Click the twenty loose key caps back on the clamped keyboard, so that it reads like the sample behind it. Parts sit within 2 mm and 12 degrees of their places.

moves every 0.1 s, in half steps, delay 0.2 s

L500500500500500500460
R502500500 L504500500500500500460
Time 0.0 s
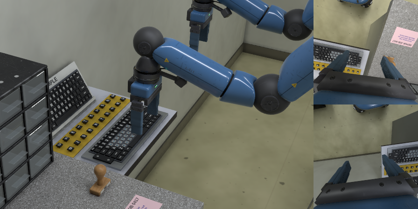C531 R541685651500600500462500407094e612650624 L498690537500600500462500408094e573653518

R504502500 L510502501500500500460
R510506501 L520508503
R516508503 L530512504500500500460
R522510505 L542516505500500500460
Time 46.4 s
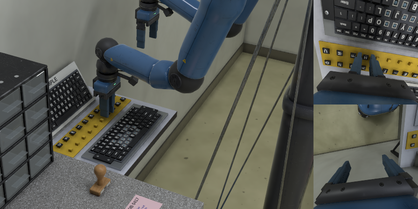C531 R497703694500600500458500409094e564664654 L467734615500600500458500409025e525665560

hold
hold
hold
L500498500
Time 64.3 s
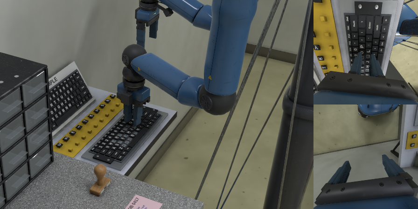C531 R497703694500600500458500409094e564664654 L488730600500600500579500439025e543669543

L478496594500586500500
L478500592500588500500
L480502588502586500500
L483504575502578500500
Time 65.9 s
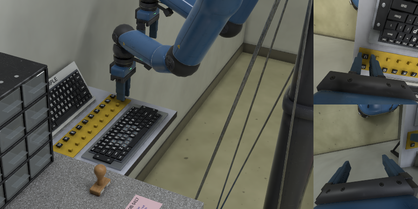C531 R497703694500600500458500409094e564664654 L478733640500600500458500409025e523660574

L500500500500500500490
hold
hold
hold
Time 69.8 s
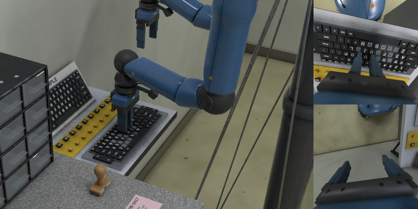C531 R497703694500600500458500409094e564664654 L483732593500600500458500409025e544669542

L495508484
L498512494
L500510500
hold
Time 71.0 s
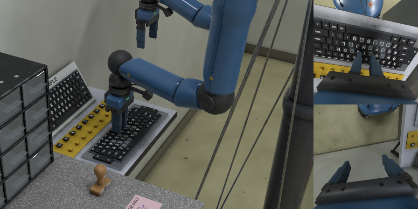C531 R497703694500600500458500409094e564664654 L477730588500600500458500409025e544669542

L403494456
L405496456
L405500456
L407504458
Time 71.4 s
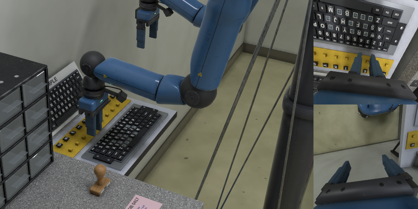C531 R497703694500600500458500409094e564664654 L457728579501600501458501409025e532668547

L421506463
L440506472
L463504482
L481502491
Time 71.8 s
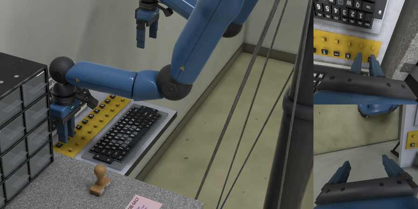C531 R497703694500600500458500409094e564664654 L438730570501600501458501409025e516664549

hold
hold
hold
hold
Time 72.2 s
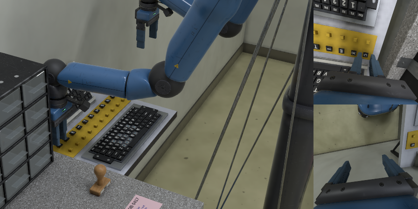C531 R497703694500600500458500409094e564664654 L434730568500600500458500409025e511662549

L500512500
L500522500
L500518500
L500508500
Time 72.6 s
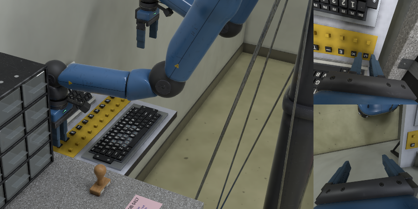C531 R497703694500600500458500409094e564664654 L435732568500600500458500409025e511662549

hold
L500498500500500502489
hold
L502500500
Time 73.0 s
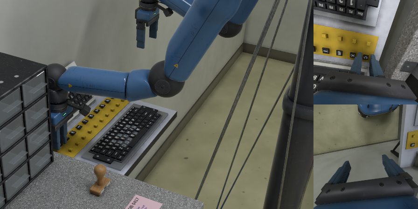C531 R497703694500600500458500409094e564664654 L434734568500600500458500409025e511662549

hold
hold
hold
L500498500
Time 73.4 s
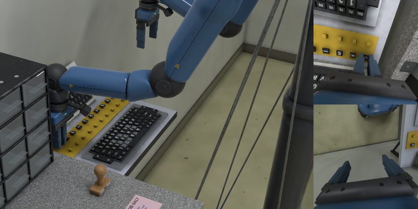C531 R497703694500600500458500409094e564664654 L435734568499600500458500409016e512662549

L500490500
L506482502500506500500
L530482504500528500500
L559484508500554500500
L583488511500574500500
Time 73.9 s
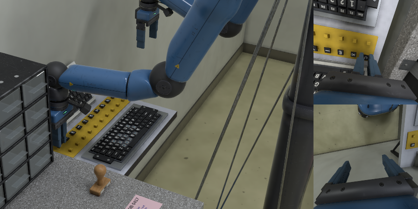C531 R497703694500600500458500409094e564664654 L435732568499600500456500410016e512663549

L597490514498584500500
L603494515498586500500
L603498515500586498500
L603502513500588498500
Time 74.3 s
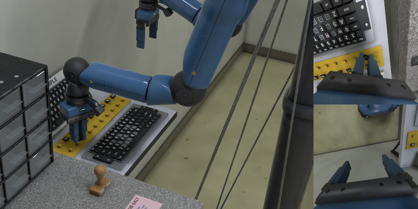C531 R497703694500600500458500409094e564664654 L452729571499600500417499444016e528668546

L599506514500586500500
L585510513500578500500
L567512510500566498500
L542508505500542498500
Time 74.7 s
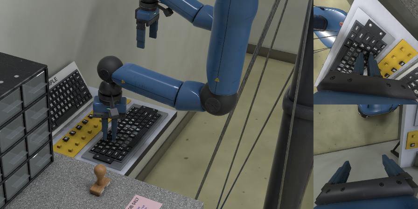C531 R497703694500600500458500409094e564664654 L475729574499600500400499508016e547669540

L520506503500520500500
hold
L500500500
hold
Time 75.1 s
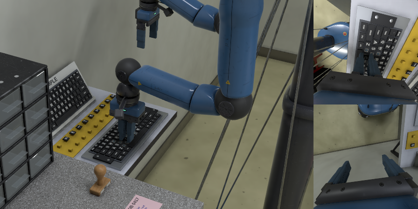C531 R497703694500600500458500409094e564664654 L485731576499600500409500542016e554669536

hold
L502506500500498500500
L502510500500496500500
L500510500
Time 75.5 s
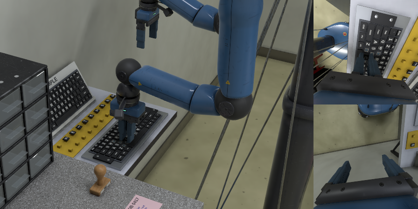C531 R497703694500600500458500409094e564664654 L485731576499600500409500542016e554669536

L500506500500498500509
hold
hold
hold
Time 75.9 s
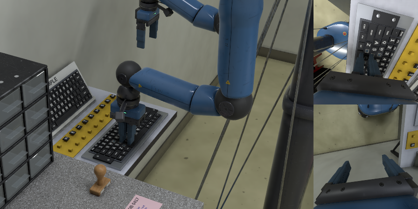C531 R497703694500600500458500409094e564664654 L485733576499600500408500540016e554669536

hold
L498496500
L494490502
L484492505
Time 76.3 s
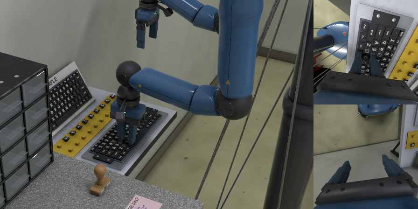C531 R497703694500600500458500409094e564664654 L485733576499600500408500540025e554669536

L478500507
L484508507
L496512502
L500508500
